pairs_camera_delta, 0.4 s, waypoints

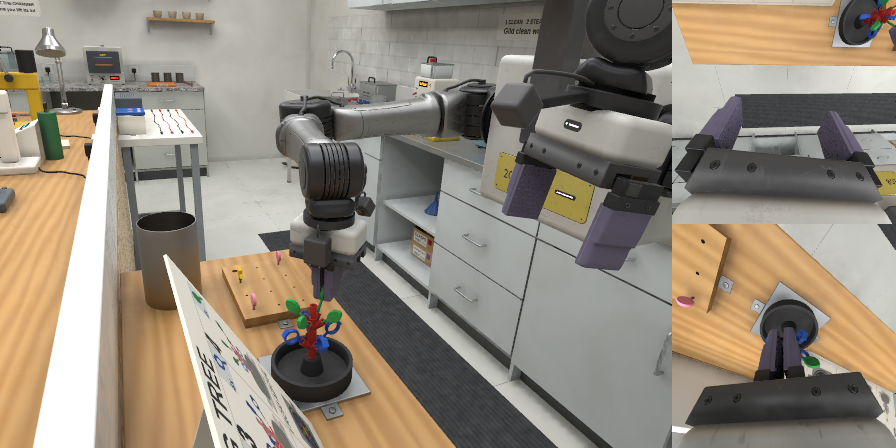R -13 90 670, -3 92 39, 93 17 -33, 5. L 197 2 414, -21 91 36, -24 -40 88, 94. Camera 1306, 4 -93 -37

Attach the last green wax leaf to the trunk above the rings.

R: position x=-3 y=+9 z=-3 rotation rx=-0.2 ry=+0.0 rz=-0.2 grip=+1
